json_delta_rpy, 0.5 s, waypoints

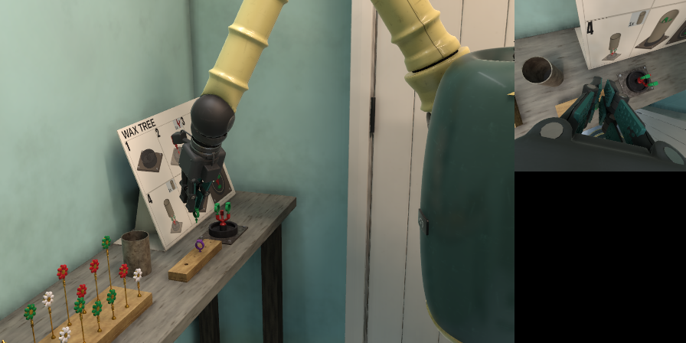R 639 -282 146, 27 -37 -89, -81 -59 0, 8. Camera 460 1006 608, 2 -95 -30, -100 -2 -2

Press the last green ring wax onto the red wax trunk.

{"arm": {"position": {"x": -27.3, "y": -81.1, "z": 0.9}, "rotation": {"roll": 0.0, "pitch": -0.1, "yaw": -32.3}, "grip": 0.00}}
